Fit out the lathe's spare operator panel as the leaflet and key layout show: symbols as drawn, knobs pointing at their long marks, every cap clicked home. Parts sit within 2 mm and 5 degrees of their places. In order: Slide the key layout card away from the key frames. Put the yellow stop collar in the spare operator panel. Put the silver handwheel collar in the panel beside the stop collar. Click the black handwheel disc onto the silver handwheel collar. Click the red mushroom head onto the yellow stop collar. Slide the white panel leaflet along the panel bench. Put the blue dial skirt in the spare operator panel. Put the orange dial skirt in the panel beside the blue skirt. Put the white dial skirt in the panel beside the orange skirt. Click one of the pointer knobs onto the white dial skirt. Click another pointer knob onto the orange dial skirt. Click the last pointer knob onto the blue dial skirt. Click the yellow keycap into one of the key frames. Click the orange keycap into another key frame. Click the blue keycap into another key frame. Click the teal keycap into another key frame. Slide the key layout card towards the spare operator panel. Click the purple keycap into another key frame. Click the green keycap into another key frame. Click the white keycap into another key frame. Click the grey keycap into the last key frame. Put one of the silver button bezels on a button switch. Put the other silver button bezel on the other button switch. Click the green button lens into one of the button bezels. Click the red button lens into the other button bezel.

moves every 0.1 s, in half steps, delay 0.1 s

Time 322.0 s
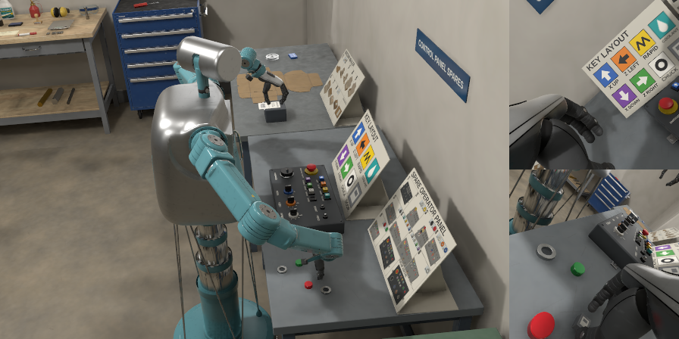C531 R531814599500600500490500600014t515527625i515568625m507544574e485724553 L506741785500600500400500494038t515480624i524427626m506426625e414710806

hold
R500502500
hold
hold
Rt501504500i500497500
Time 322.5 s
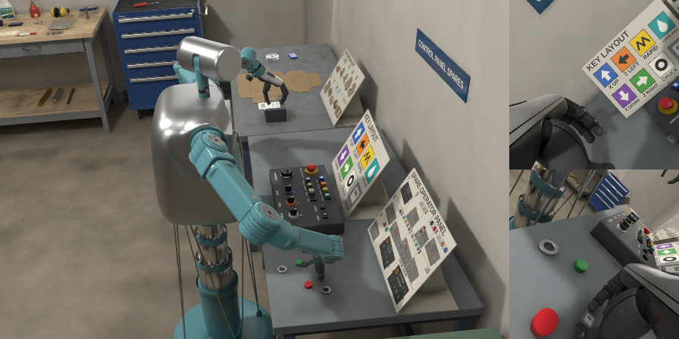C531 R531816599500600500490500600014t515527625i515568625m507544574e485725553 L506741785500600500400500494038t515480624i524427626m506426625e414710806

Rt501506500i500495500
Ri500495500
Rt500505500i500495500
Rt499505500i500494500
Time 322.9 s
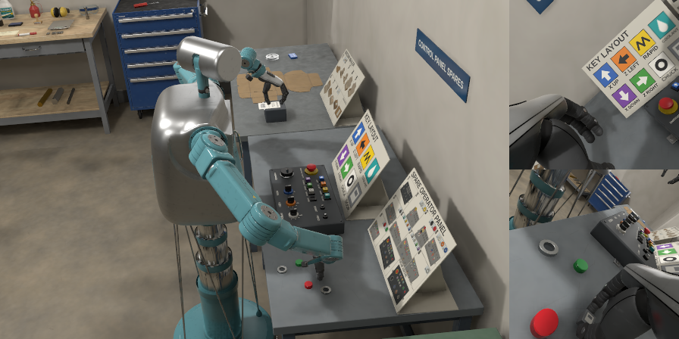C531 R531816599500600500490500600007t515532625i515563626m507544574e485725553 L506741785500600500400500494038t515480624i524427626m506426625e414710806

Rt500503499i500496499
Rt501506497i501493497m500500498
Rt501508497i501492497m500500497
R500498500t501510498i501492498m500500497
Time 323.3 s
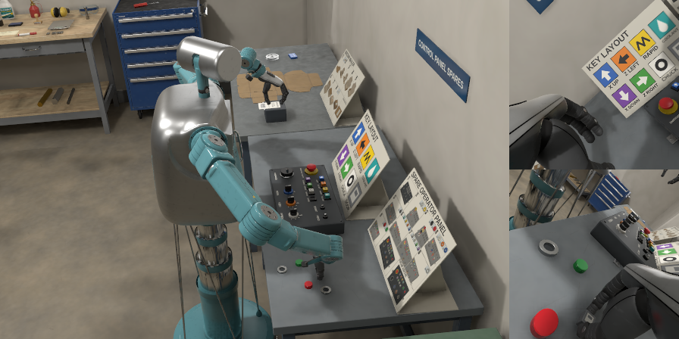C531 R531816599500600500490500600005t515532624i515561625m507544573e485725553 L506741785500600500400500494038t515480624i524427626m506426625e414710806

R500484500500502500500t501509498m500500497
R501464502500506500500m500500497
R501446513500516500500m500500497
R502436525500526500500
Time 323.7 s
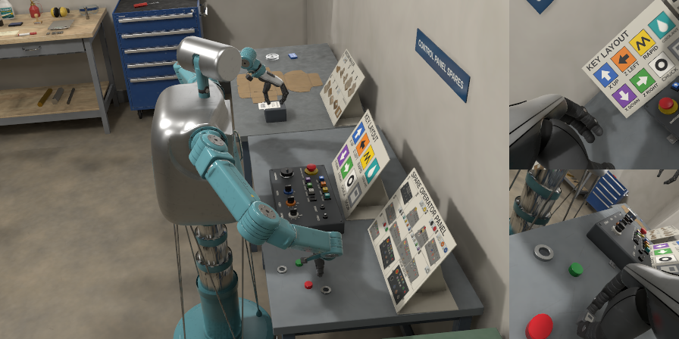C531 R531811599500600500494500600005t515533624i515562626m507544569e484723552 L506741785500600500400500494038t515480624i524427626m506426625e414710806

R501440537500530500500m500500497
R502448544500530500500
R503456546500526500500
R503462546500524500500m500500497
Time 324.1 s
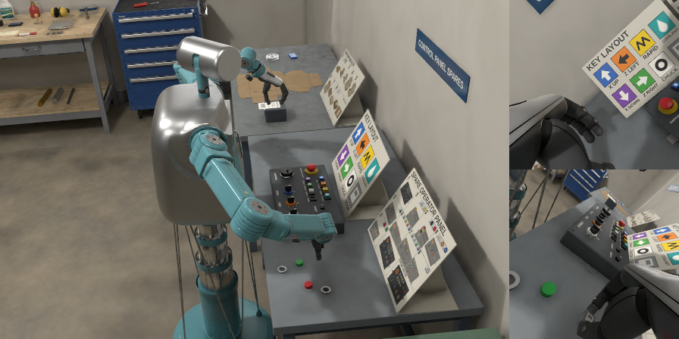C531 R532799607500600499515501599004t515533624i515562626m507544566e480717548 L506741785500600500400500494038t515480624i524427626m506426625e414710806

R503468546502524500500
R501472548502524500500e510486502
R503474548500522500500m500501499
R503476548500520500500
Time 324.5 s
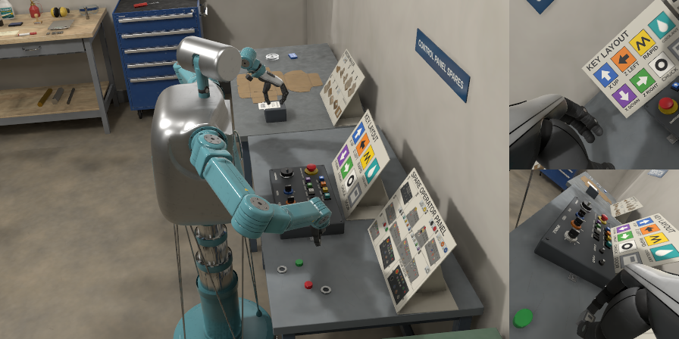C531 R532792617500600499531500595005t515533624i515562626m507544563e481714548 L506741785500600500400500494038t515480624i524427626m506426625e414709806

R503480548502520500500
R501482548502522500500
R503484548500522500500
R503484548500520500500
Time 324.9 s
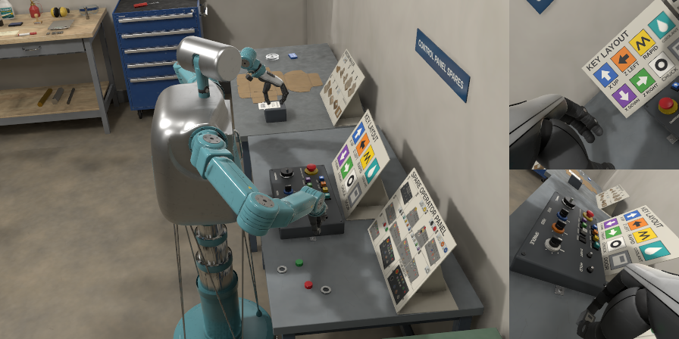C531 R533788627500600500545500589005t515533624i515562626m507545563e484714550 L506741785500600500400500494038t515480624i524427626m506426625e414709806

R503488548500520500500
R503490548500520500500
R502490550500520500500
R502492550500520500500
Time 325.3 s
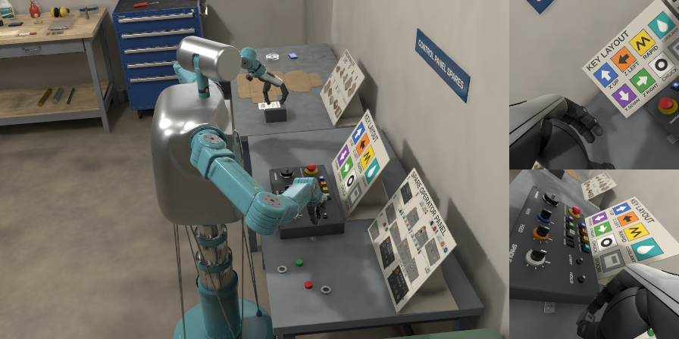C531 R533786637500600499557501582005t515533624i515562626m507545563e490717553 L506741785500600500400500494038t515480624i524427626m506426625e414709806

R502494550500520500500
R504496550500520498500
R504496550500520498500e536520538
R502498552502520500500
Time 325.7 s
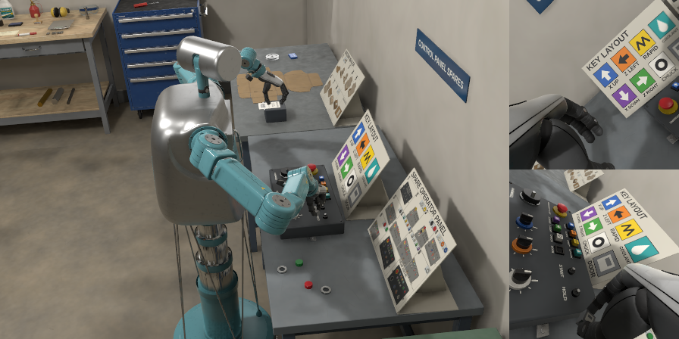C531 R534785648500600499568500573005t515533624i515562626m507545563e496722560 L506741785500600500400500494038t515480624i524427626m506426625e414709806

R503500554500520500500
R503502556500522500500
R503504556500522500500
R502508558500522500500
